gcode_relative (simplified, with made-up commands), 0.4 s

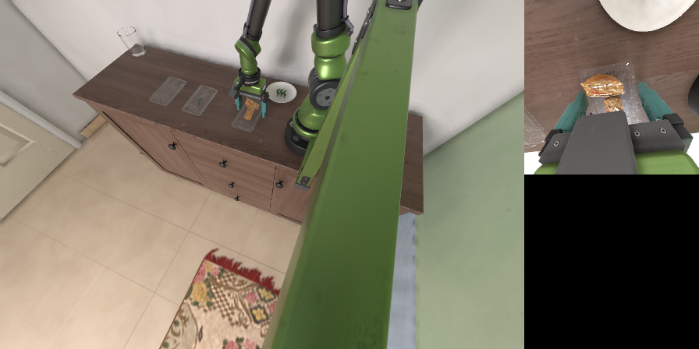R 234 -35 26, 0 0 -100, -100 0 0, 94. Camera 3 442 525, 16 -41 -90, -93 -37 0

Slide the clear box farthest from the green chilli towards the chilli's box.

G91 G1 X0.3 Y-0.3 Z-8.2 A0.0 B0.0 C0.0 S85.0
